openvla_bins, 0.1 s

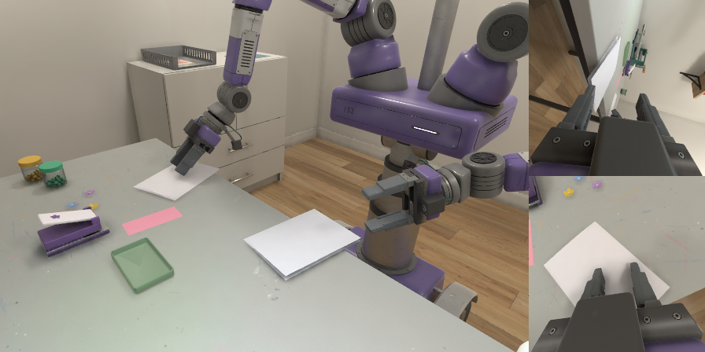R -217 -28 868, -63 78 6, -44 -42 79, 42. L 198 62 623, -95 29 -8, -21 -84 -50, 66. Camera 1151, 1 -89 -47

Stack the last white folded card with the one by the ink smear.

125 131 123 129 138 133 115 125 140 134 127 125 132 179
